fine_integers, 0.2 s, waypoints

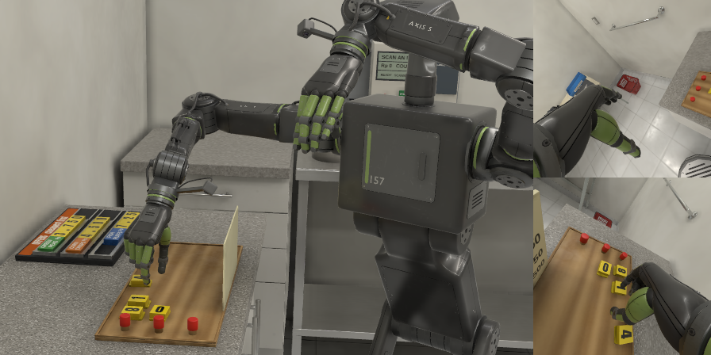R 429 -377 64, -1 1 -100, 98 21 -1, 27, tips 15 17 124, 15 76 126, 6 43 74, -10 40 66, -21 39 59. L 428 -9 402, 0 0 -100, -100 0 0, 96, tips 15 12 123, 21 -106 124, 4 -106 125, -13 -107 122, -28 -104 102. Base. Camera 1495 594 671, -80 -53 -27, -56 83 3
42867,-37704,6414,-19681,-24254,-58,2732,1482,1728,12436,1471,7579,12551,639,4342,7424,-1007,4025,6595,-2119,3939,5941,42760,-853,40211,-22222,22201,44,9600,1506,1198,12309,2109,-10565,12424,399,-10619,12530,-1254,-10689,12154,-2814,-10437,10222,0,0,0

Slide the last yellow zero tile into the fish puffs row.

48252,-31542,5298,-16996,-26208,-198,2788,1498,1721,12437,1463,7547,12549,636,4329,7333,-1011,4029,6613,-2152,3937,5872,42687,-851,40234,-22219,22209,23,9600,1506,1198,12309,2109,-10565,12424,399,-10619,12530,-1254,-10689,12154,-2814,-10437,10222,-17,-4,-1
